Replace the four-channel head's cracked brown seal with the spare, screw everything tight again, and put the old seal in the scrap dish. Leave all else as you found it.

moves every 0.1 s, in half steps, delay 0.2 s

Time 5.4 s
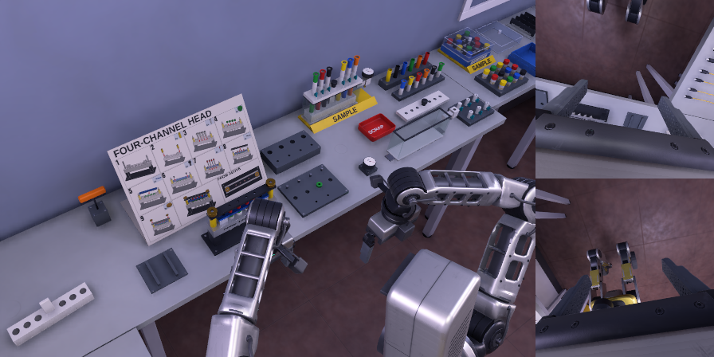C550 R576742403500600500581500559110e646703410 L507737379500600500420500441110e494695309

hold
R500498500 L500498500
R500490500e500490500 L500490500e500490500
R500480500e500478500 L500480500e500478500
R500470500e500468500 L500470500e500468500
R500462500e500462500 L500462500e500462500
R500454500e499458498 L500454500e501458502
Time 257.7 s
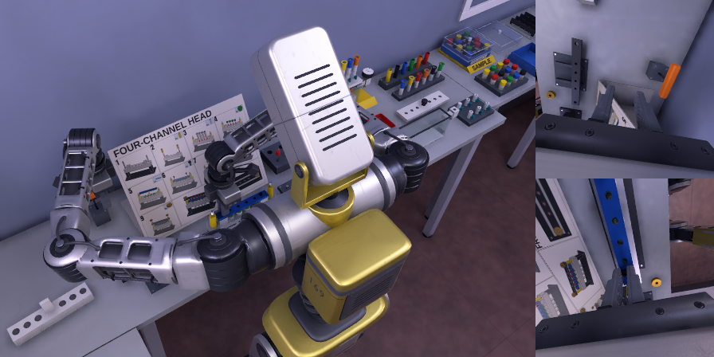C550 R480774450500600500557500418009e540702487 L406759442499600501443499582032e415709370

L597514449519498472500
L602518460527498460493
L606522472532496452500
L609522482539496446492
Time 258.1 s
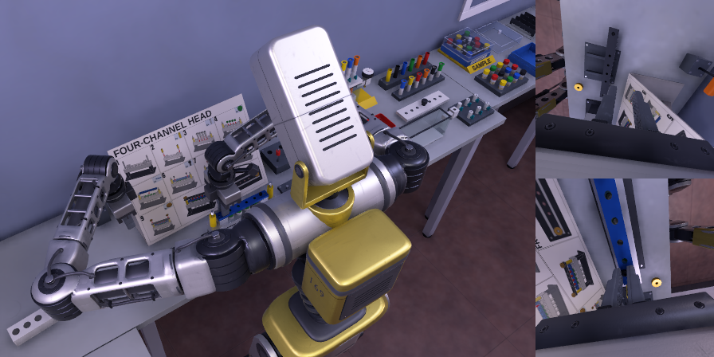C550 R480774450500600500557500418009e540703487 L425761428512599509442499582026e416708351

L610520490544496443500
L604518496546492442496
L597514500546486446500
L575512503537486460500
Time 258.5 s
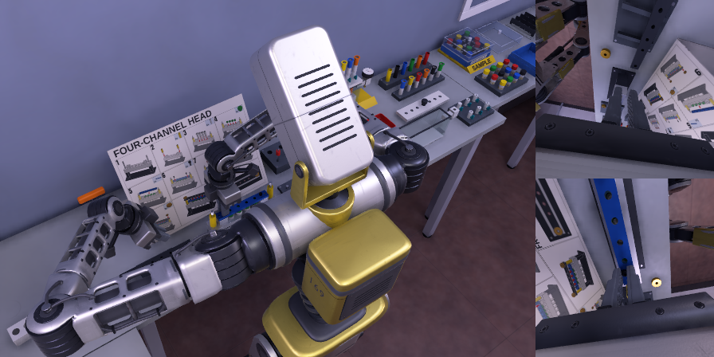C550 R480774450500600500557500418009e540703487 L452765422551577538440500580004e422702331

L535510502518490481500
L508504503504496493500
L499502502
hold
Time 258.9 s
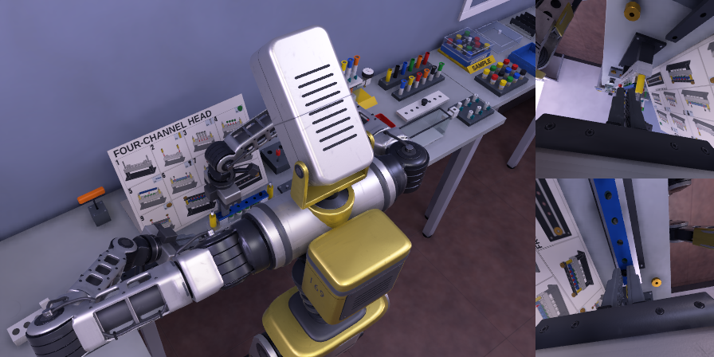C550 R480774450500600500557500418009e540703487 L464767422564553556434500575004e423702329

hold
L500500500
Le501502498
hold
Le502500501
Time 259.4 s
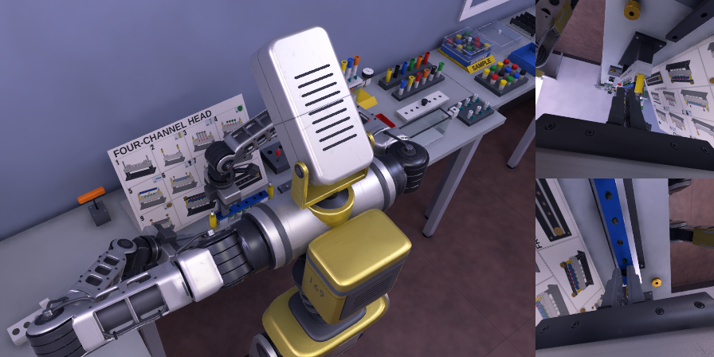C550 R480775450500600500557500418009e540703487 L464768422564553556434500575004e423702329

Le502500501
Le502502501
Le503502499
L502500501500500500495e503502499
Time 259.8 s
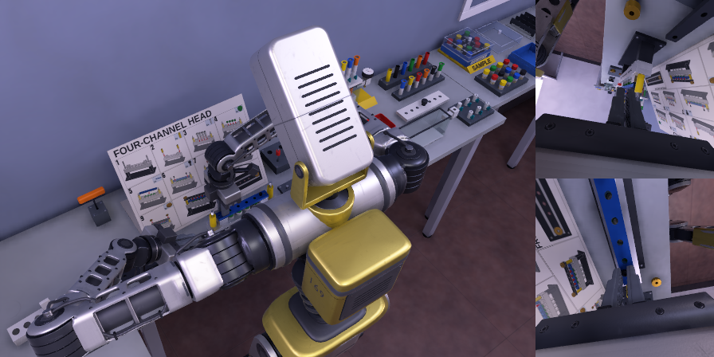C550 R480775450500600500557500418009e540703487 L464768422564553556434500575004e423702329

L530502513511486491500
L567506533527468477500e508544496
L579510548530450477500e564632451
L579512565528432480500
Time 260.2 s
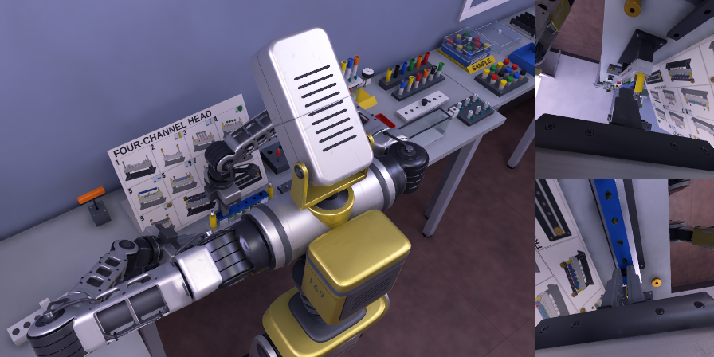C550 R480774450500600500557500418009e540703487 L469768424562546563429500570000e424705329

L578510581531408482500
L569504587530396484500
R502500501500500500500 L548498578521418490500
L533500568512454496500
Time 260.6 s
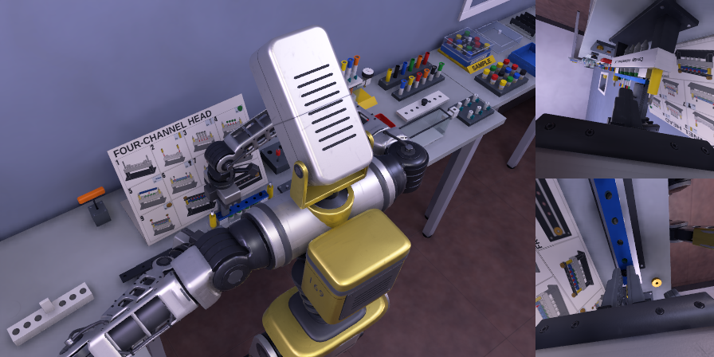C550 R480775450500600500557500418009e540703487 L483770434544529585412499547000e434728325

L519506558506478499500
L508508549
L502508540500498500500
L500506532
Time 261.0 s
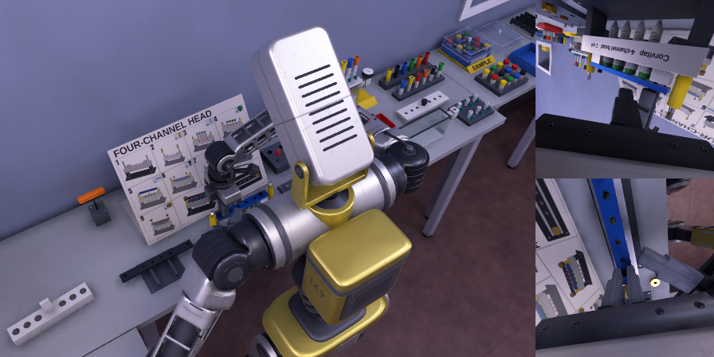C550 R480774449500600499557499418008e540703487 L491771451505517598400500505000e458757332

L502504518500498500500
hold
hold
L500500500
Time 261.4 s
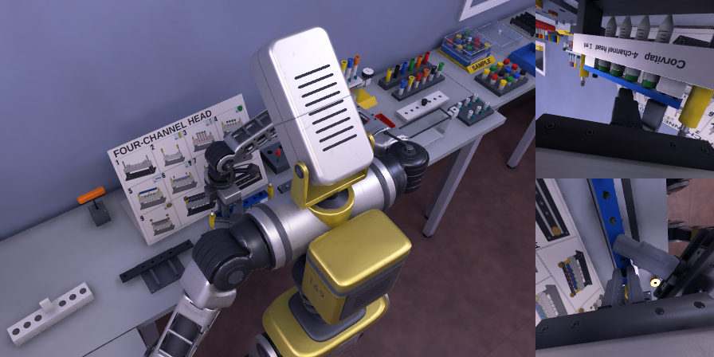C550 R480774449500600499557499418008e540703487 L491772456504517598400500504000e459759337

hold
R499500504
R499500502
R498500499
R499500497
R499500497
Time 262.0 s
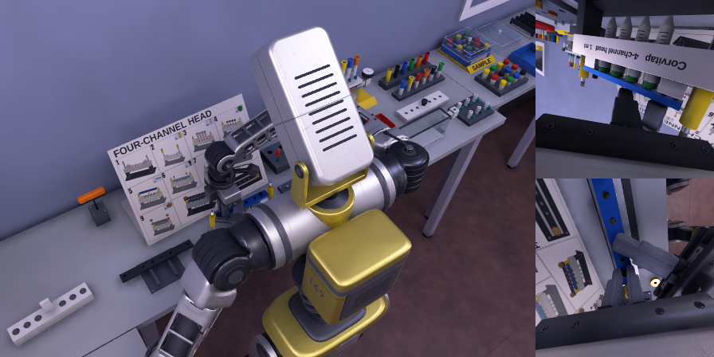C550 R480774449500600500557500418008e539703487 L491772456504517598400500504000e459759337

hold
hold
R500500500500500500514
hold
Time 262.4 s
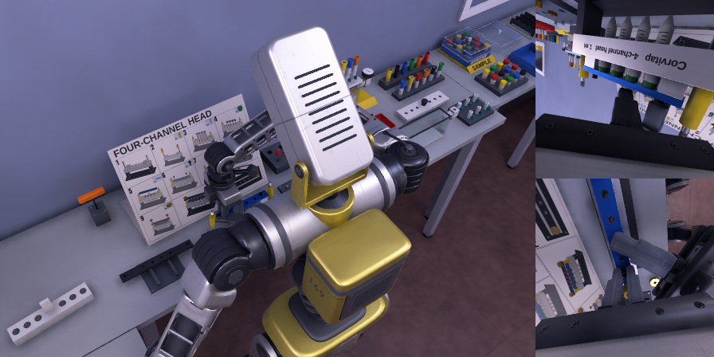C550 R480774448500600500557500418008e539703487 L491772456504517598400500504000e459759337

R500500500
hold
R500498500
R500488500
R500474500500500500504
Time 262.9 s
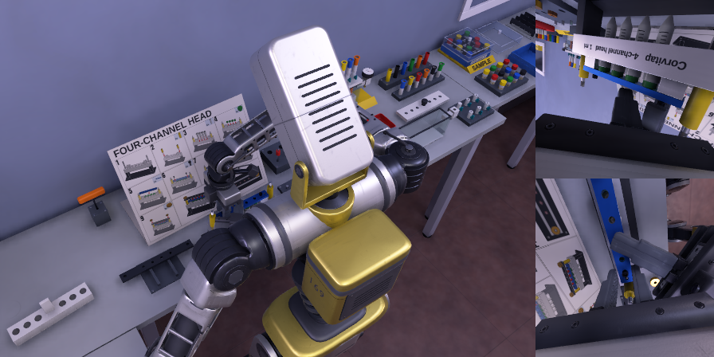C550 R480774449500600500557500418022e539703487 L491772456504517598400500504000e459759337

R500458500
R500452500
R500460500
R500474500
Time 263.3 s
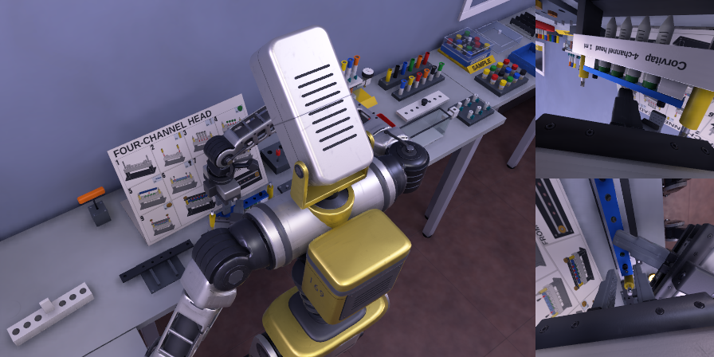C550 R480767449500600500557500418026e540700487 L491772456504517598400500504000e459759337

R500488500
hold
hold
R508500506 L499498490500502500500
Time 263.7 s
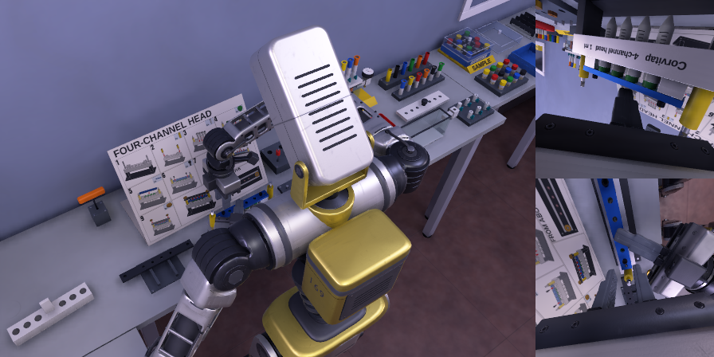C550 R480763449500600500557500418026e540697488 L491772456504517598400500504000e459759337

R520500513 L500494476
R540498527 L499490456500504500500
R557496541 L494488441497510501510
R571494552 L481490434492526502509
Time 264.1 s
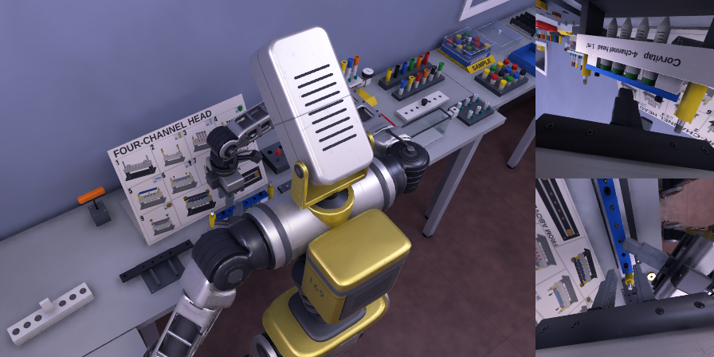C550 R483763451500600500557500418026e542696489 L491771452505517598400500505000e458758334

R579496558e591482537 L463494434489542502510
R582496560e597484532 L448496434485556504500
R584494561 L442498432481564507514
R583496563501500498500 L435498432478564512500
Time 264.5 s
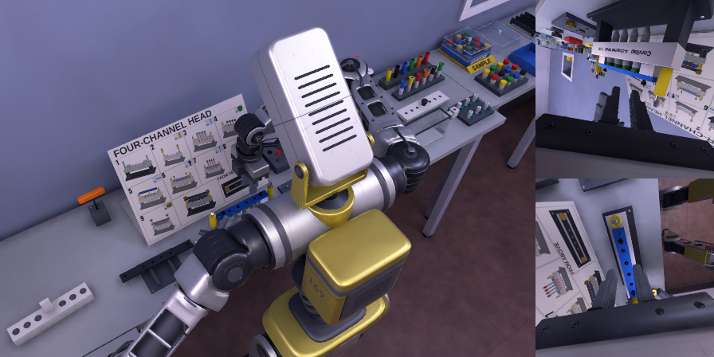C550 R500762462499600500557500418026e559694497 L485769438528524593404500529020e443740324

R580500568 L428496439474560517505
R575502572 L415490457468550526500
R571504574 L407486473463538538500
R567506576 L402484487460524545500
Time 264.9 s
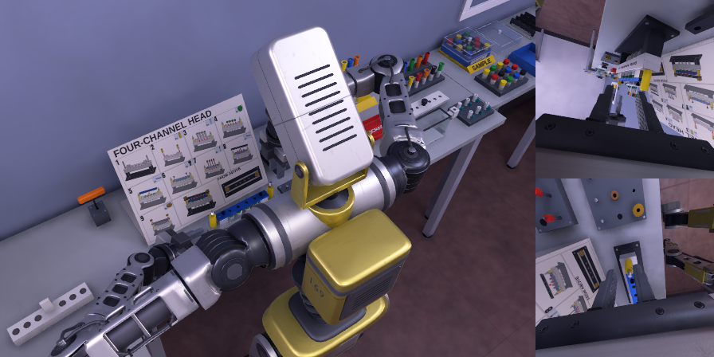C550 R518761476500600500557500418026e582693500 L470768424562544565428500569036e429714323

R564506577 L399484500458512549500e496554524
R563508579 L395484509457504553500e496600548
R562508580 L391482516458502556500e490606583
R557508572 L392478524463502552500e483576607
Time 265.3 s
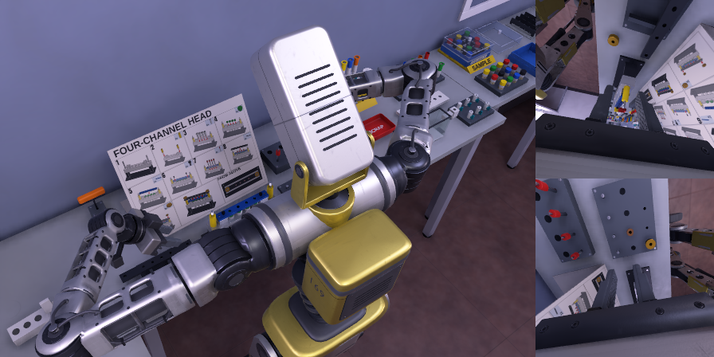C550 R533762493500600500557500418026e602694497 L448764422549580536440501580036e424710330

R550506562 L397478532466504547500e478536615
R536506543 L403478541472504539500e473498607
R521504526 L408480551477504530500e474474596
R508502513 L413484562485504522500e480468590
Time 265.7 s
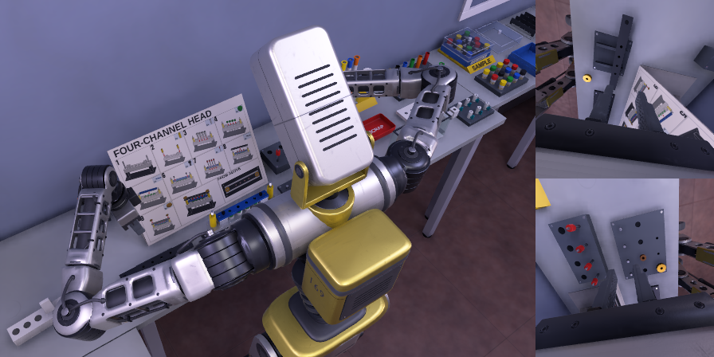C550 R546764508500600500557500418026e615695492 L423759429512599508442501581036e420725355

R502500504 L417486570492502516500e490472587
L423490576e497478590
L428492579
L431494581
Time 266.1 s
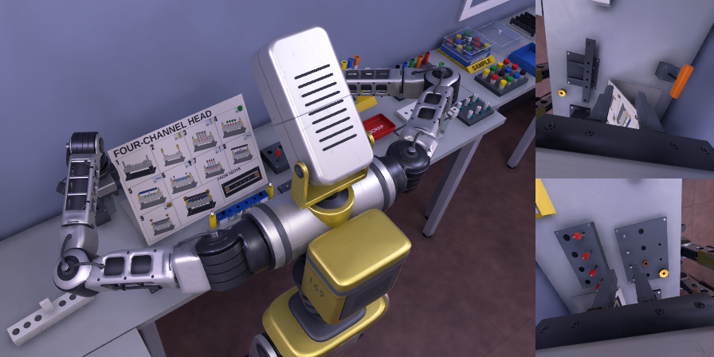C550 R547764510500600500557500418026e616695492 L406756441501600500442501582036e417720370

L435496579
L449510565
L463526548
L478548529
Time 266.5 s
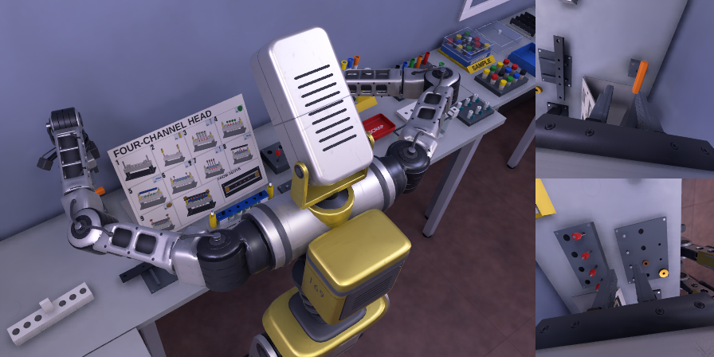C550 R547764510500600500557500418026e616696492 L390756458501600499442501582036e422713395

L492562516
L499558509
L501536506
L502518501
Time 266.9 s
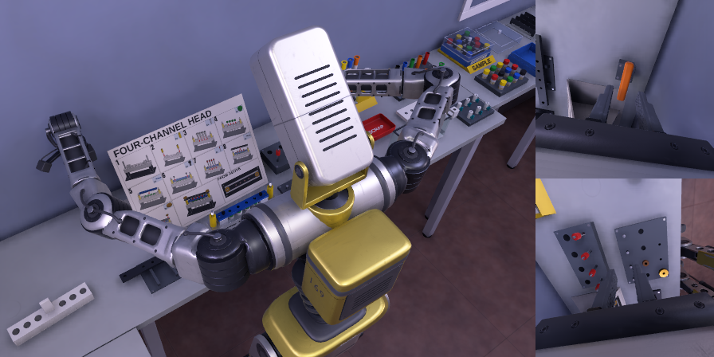C550 R547764510500600500557500418026e616696492 L387766462501600500442500582036e424714400

hold
hold
L501500503
hold
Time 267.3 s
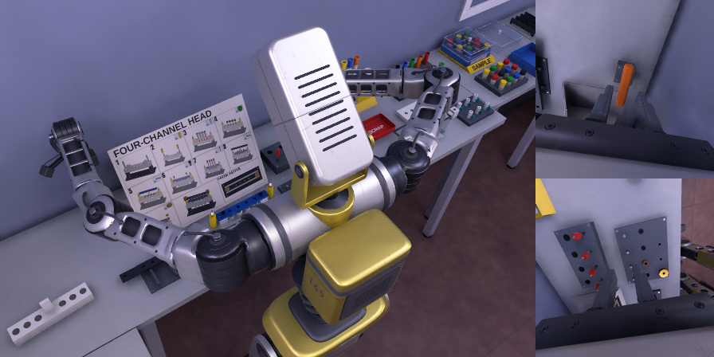C550 R547764510500600500557500418026e616696492 L387769462500600500443500582036e425716400

hold
L499510497
L498522496
L498540496
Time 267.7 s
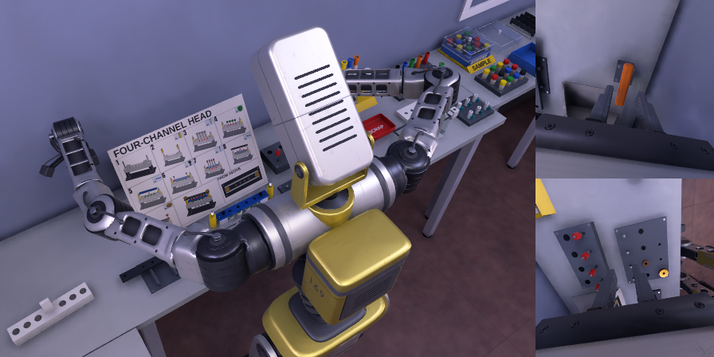C550 R547764510500600500557500418026e616696492 L387769462500600500443500582036e425716401

L501554498
L501560498
L500558500
L500544500
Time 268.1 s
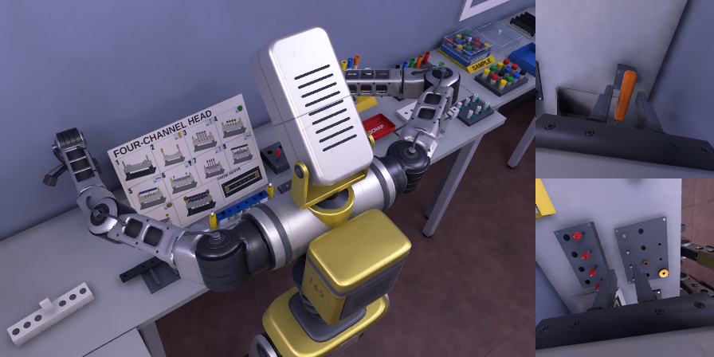C550 R547764510500600500557500418026e616696492 L387781461500600500443500582036e427720401

L500528500
L500514500
hold
hold
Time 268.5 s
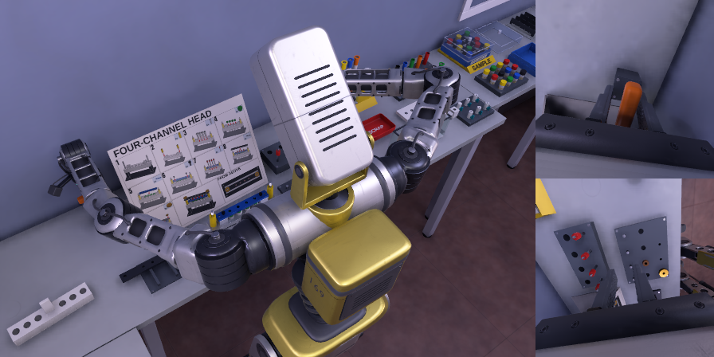C550 R547764510500600500557500418026e616696492 L387788461500600500443500582036e429722403

hold
L500500500499500502464
hold
L500500500
hold
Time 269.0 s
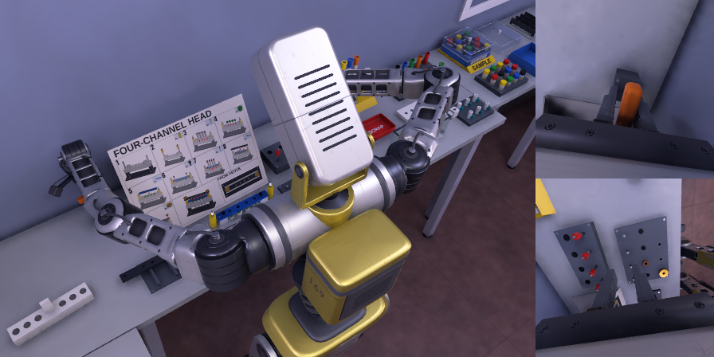C550 R547764510500600500557500418026e616696492 L387788461499600500443500582015e429723403

L500494500
L500486500
L500472500
L500458500
L500446500
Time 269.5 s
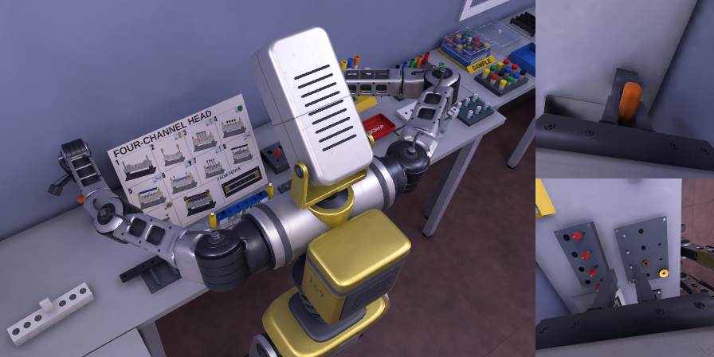C550 R547764510500600500557500418026e616696492 L387786461499600500443500582015e429722403

L500442500
L500436500
L500426500
L500426500
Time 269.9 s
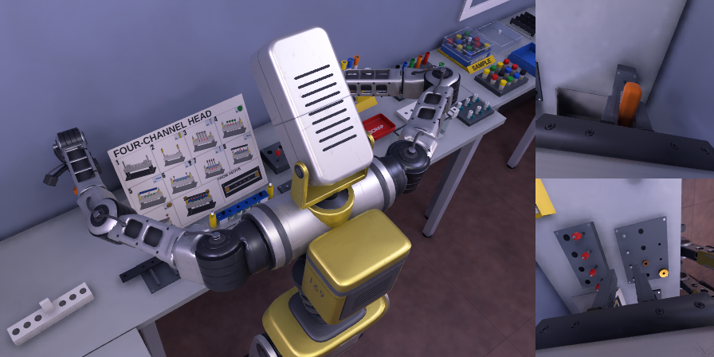C550 R547764510500600500557500418026e616696492 L387776461499600500443500582015e426719400

L502434501e489464502
L500448500
L498466499
L500482500
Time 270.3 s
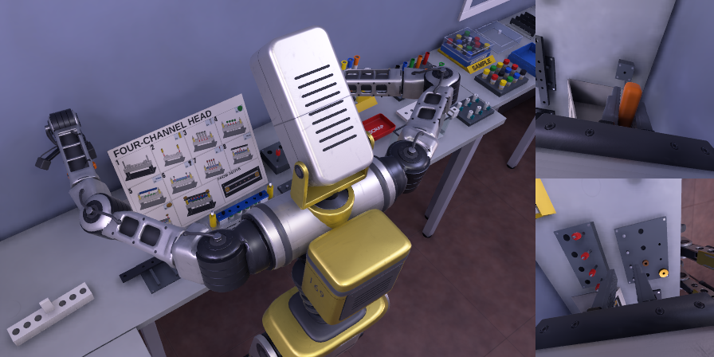C550 R547764510500600500557500418026e616695492 L387759461499600500443500582015e423711399

hold
hold
hold
L501488498
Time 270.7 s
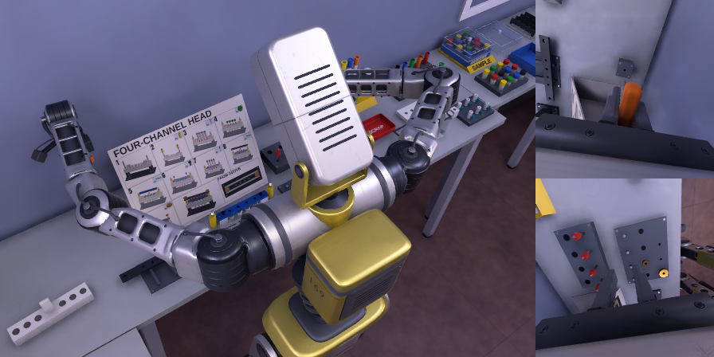C550 R547764510500600500557500418026e616696492 L387755461499600500443500582015e423710400

L505476496
L514470486
L529470471
L546480449
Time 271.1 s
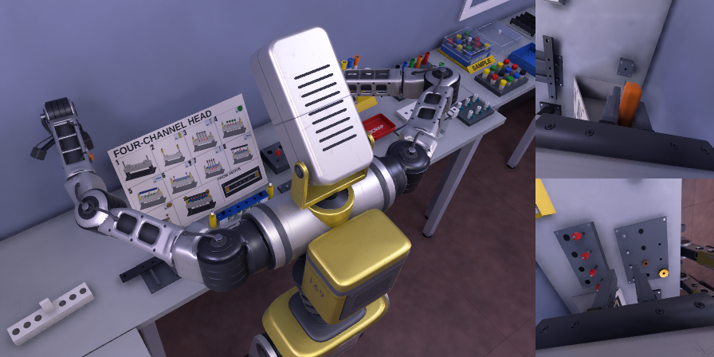C550 R547764510500600500557500418026e616696492 L388752461499600500443500582015e423709399

L562490433e473512407
L573494424e476498397
L580496421e484494402
L582496425498494496500e492498415
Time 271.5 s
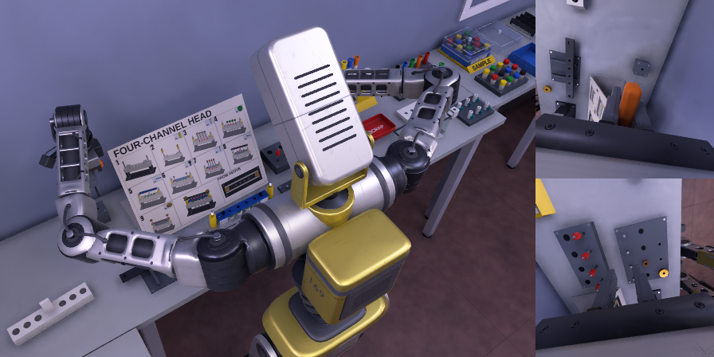C550 R547764510500600500557500418026e616695492 L399748449498600500443499582015e418712384

L586496433499484497500e498498428
L593496452499464497500e499490451
L599496471499444497500e500490476
L602498496499426497500e499498512
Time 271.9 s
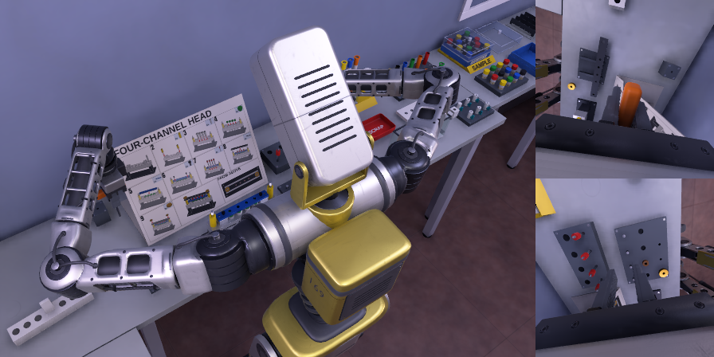C550 R547764510500600500557500418026e616696492 L417747433499600500436499576015e415712365

L599500514499414497500
L595500528501408498500
L590500534501406498500e505506568
L587500535498404499500e504488573
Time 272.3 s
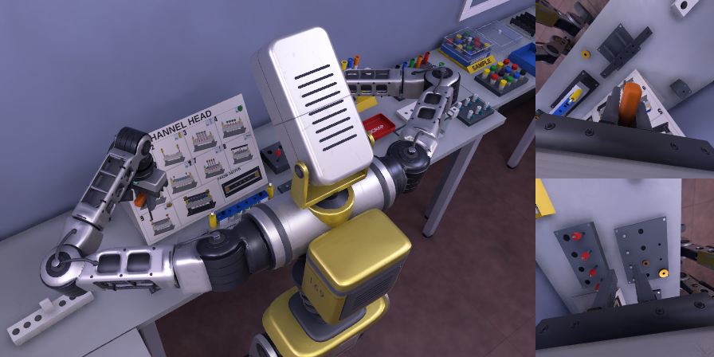C550 R547764510500600500557500418026e616695492 L439746432500600500404500529015e415711366

L586500536500404500500e507482575
L588500538501402498500e512474575
L589498536501402498500e517460579
L586500534500404500500e522474578
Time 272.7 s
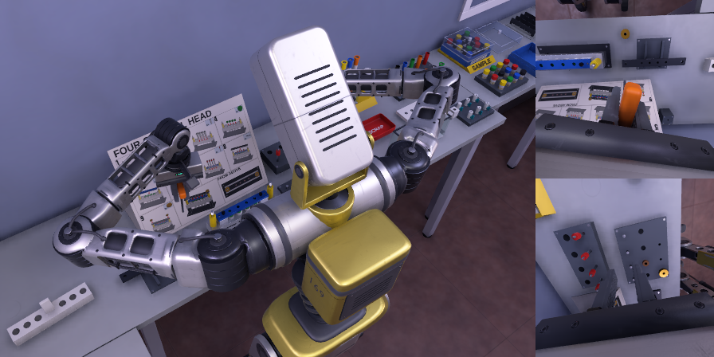C550 R547764510500600500557500418026e616695492 L461747441500600500413500450015e417709386

L582500531500408500500e529494575
L565506525501426498500
L545514519501450498500
L522526510501472498500
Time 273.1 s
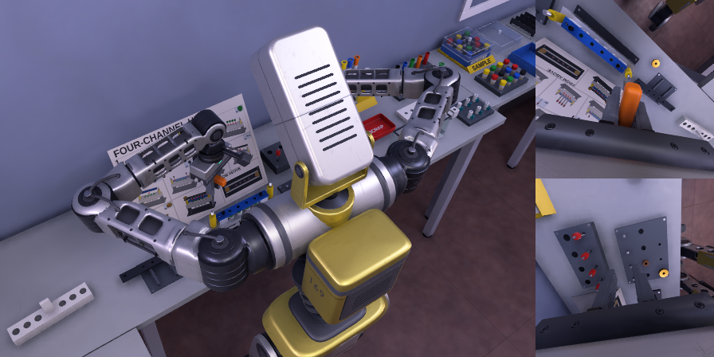C550 R547764510500600500557500418026e616695492 L477747446500600499457499410015e422705399

L508534503
L500532500
L500526500
L500516500
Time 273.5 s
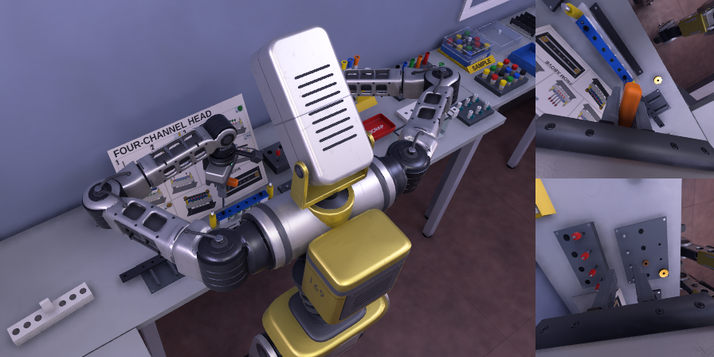C550 R547764510500600500557500418026e616695492 L481753448500600500474500404015e425708404

hold
hold
L500506500
L498512499
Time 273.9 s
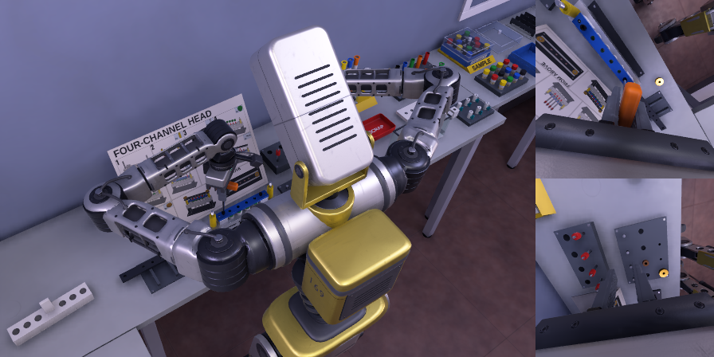C550 R547764510500600500557500418026e616695492 L481756448500600500473500404015e425710403

L497514501
L499512502
hold
L500506500
